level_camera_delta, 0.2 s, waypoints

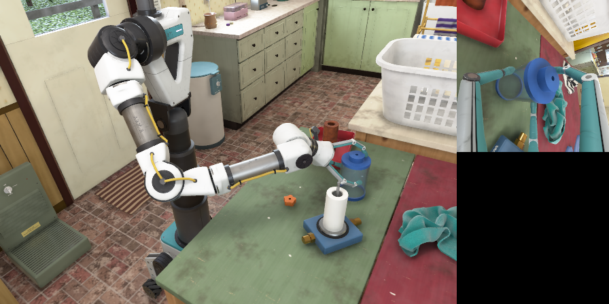R 363 663 855, 79 57 24, 52 -41 -75, 89, tips 0 -51 199, 43 25 199, -44 28 199. Camera 771, -4 56 83, 100 7 0

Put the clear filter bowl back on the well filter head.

R499487499500500500485t500527496i466481493m538475491
